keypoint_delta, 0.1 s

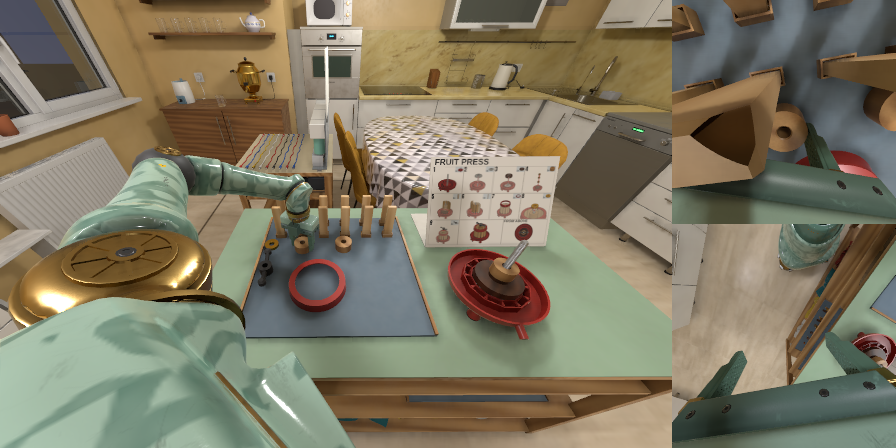R 413 186 -91, 0 100 0, -65 0 76, 110. L -112 535 532, 0 100 0, 92 0 -38, 55. Base. Head 50 40. Camera 565, 0 64 77, 100 0 0

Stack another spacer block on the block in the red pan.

R500500500 L500481499491501504510501497 B500500500
